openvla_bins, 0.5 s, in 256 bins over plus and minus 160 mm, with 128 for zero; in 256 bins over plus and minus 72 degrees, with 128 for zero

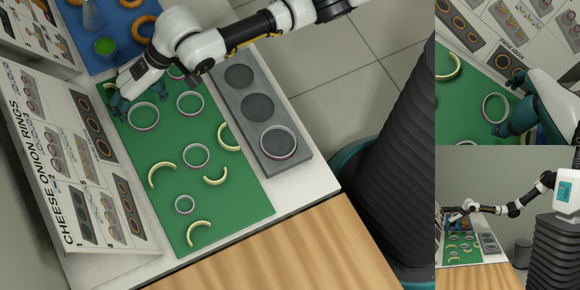R -159 -82 1362, 0 43 90, -89 41 -19, 80, tips 15 -1 124, 24 94 126, 6 95 125, -10 40 66, -21 39 60. Base. Camera 2065, 1 -42 -91

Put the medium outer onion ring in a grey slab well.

126 132 137 128 128 128 213 128 128 128 128 128 128 128 128 128 128 128 128 128 128 128 128 128 128
